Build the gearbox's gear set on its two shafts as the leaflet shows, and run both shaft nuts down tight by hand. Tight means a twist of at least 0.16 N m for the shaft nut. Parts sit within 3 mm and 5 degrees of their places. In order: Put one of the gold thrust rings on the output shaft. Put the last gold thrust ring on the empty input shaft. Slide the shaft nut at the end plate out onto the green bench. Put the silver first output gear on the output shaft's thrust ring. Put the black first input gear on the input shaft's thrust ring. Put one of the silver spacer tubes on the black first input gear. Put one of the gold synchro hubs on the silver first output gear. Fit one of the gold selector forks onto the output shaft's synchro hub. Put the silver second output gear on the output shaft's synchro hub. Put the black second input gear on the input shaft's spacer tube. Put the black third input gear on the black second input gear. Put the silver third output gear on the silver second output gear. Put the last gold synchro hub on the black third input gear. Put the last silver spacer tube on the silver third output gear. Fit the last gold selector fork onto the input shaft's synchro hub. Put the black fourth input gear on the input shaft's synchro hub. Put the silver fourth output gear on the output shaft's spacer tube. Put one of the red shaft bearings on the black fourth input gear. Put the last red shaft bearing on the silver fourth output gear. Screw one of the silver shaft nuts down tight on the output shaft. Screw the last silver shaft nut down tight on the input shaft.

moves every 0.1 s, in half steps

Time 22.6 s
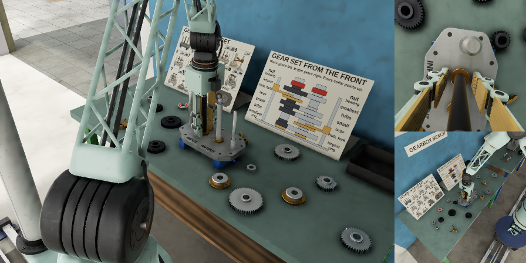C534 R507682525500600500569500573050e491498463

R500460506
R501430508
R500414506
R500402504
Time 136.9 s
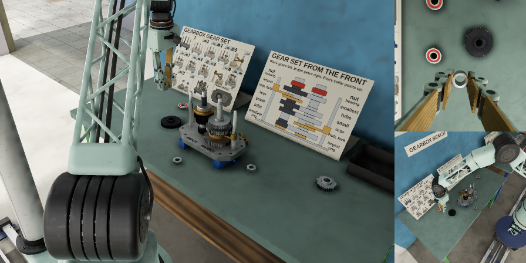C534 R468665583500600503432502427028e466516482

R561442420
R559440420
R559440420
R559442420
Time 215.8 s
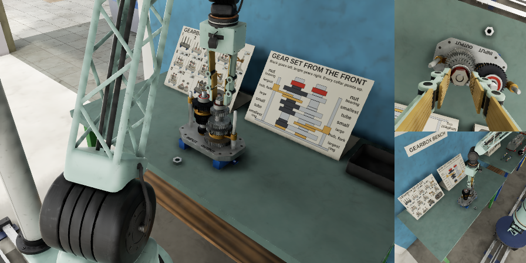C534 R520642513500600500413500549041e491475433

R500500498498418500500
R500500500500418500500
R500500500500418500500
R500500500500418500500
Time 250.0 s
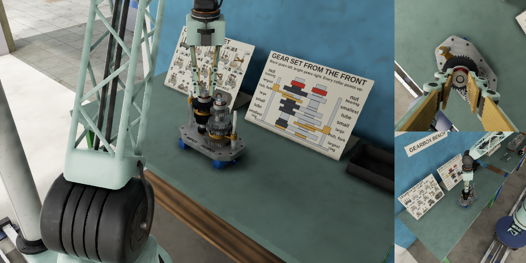C534 R507642525500600500600500501029e485478440

R500500500
hold
R500500500500498500515
R500500500500500500512
R500500500500500500500
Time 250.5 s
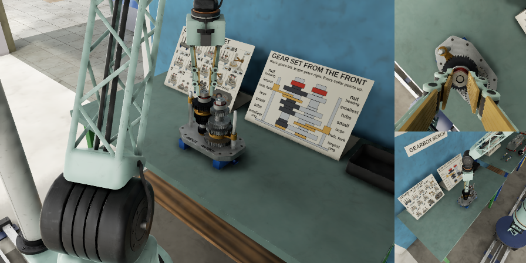C534 R507642525500600500600500501034e485478440

hold
hold
hold
R500500500500482500500
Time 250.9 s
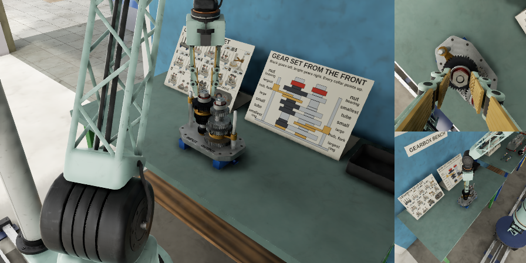C534 R507642525500600500600500502041e485478440

R500500500500448500500
R500500500500424500500
R500500500500416500500
R500500500500418500500
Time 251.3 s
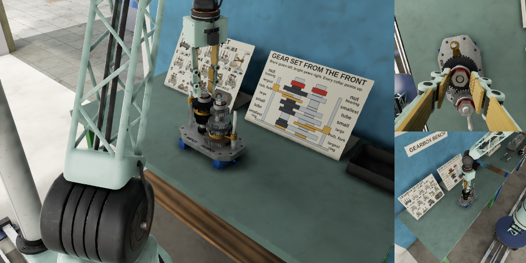C534 R507642525500600500584500554041e485478440

R500500500500418500500
R500500500500418500500
R500500500500418500500
R500500500500416500500
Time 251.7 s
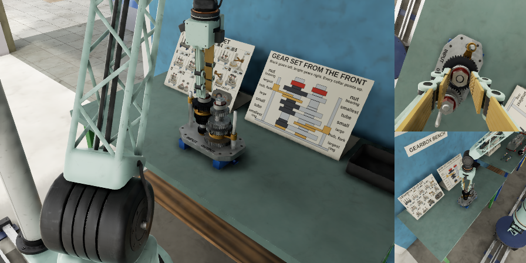C534 R507642525500600500538500592041e485478440

R500500500500416500500
R500500500500418500500
R500500500500418500500
R500500500500418500500
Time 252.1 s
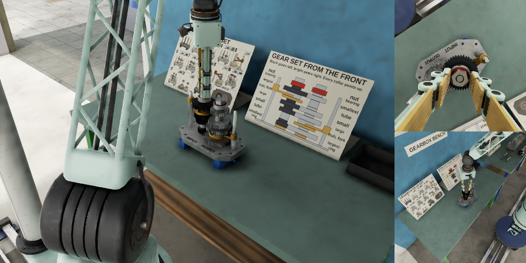C534 R507642525500600500478500597041e485478440

R500500500500418500500
R500500500500418500500
R500500500500418500500
R500500500500416500500
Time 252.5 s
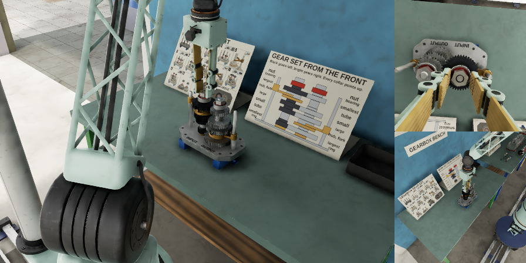C534 R507642525500600500426500567041e485478440

R500500500500416500500
R500500500500418500500
R500500500500418500500
R500500500500416500500
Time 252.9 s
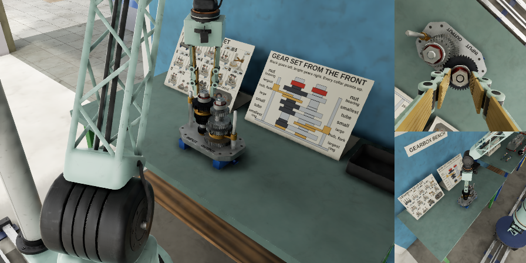C534 R507642525500600500401500511041e485478439

R500500500500416500500
R500500500500418500500
R500500500500418500500
R500500500500418500500
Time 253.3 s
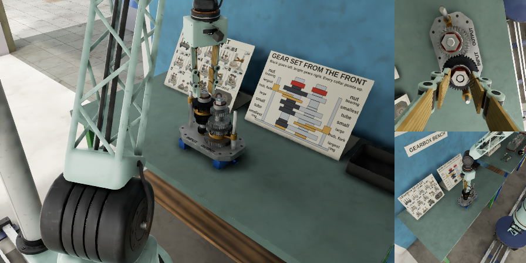C534 R507642525500600500412500452041e485478440

R500500500500418500500
R500500500500416500500
R500500500500416500500
R500500500500418500500
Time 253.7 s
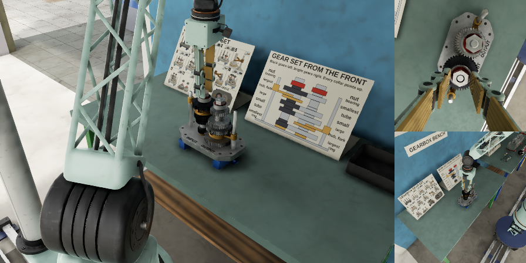C534 R507642525500600500457500410041e485478440

R500500500500418500500
R500500500500418500500
R500500500500418500500
R500500500500418500500
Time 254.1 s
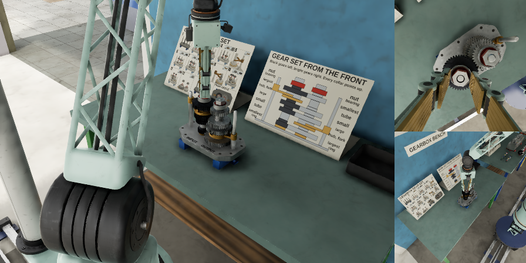C534 R507642525500600500516500401041e485478440

R500500500500416500500
R500500500500436500500
R500500500500468500500
hold
